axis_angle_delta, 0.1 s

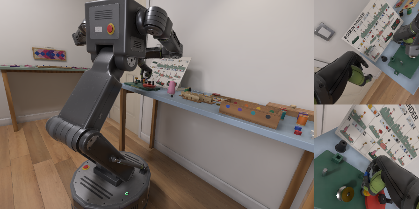R 395 45 853, -1 -8 -100, 96 -29 1, 5, tips 18 33 106, 18 60 108, 7 45 63, -10 43 56, -22 42 50. L 444 262 1014, 1 0 -100, -77 64 0, 13, tips 15 -27 124, 15 -67 125, 6 -44 74, -10 -41 66, -21 -40 60. Base. Camera -595 -603 1005, 85 45 -28, 49 -87 9

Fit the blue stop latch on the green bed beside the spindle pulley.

right position: 0.0 0.0 -0.4; gripper: 0.0; thumb: 0.0 0.4 -0.2; index: 0.1 -0.7 -0.4; middle: 0.0 -0.1 0.0; ring: 0.0 -0.1 0.0; little: 0.1 0.0 0.0
left gripper: 1.2; index: 0.0 0.0 0.0; middle: 0.0 0.0 0.0; ring: 0.0 0.0 0.0; little: 0.0 0.0 -0.1
base: 0.0 0.0 0.0
